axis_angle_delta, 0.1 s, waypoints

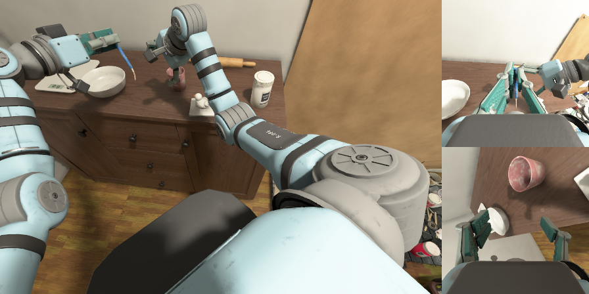R 628 -234 141, 66 15 -74, -74 -4 -67, 95. L 630 -128 260, 42 -89 -20, -85 -46 27, 5. Camera 77 -44 496, 45 -35 -82, -61 -79 0

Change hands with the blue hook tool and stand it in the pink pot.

right position: 0.5 -2.0 -3.4; rotation: -0.94 -0.06 0.35 31.5
left position: -1.2 0.9 0.1; rotation: 0.66 -0.68 -0.32 16.5; gripper: 0.0
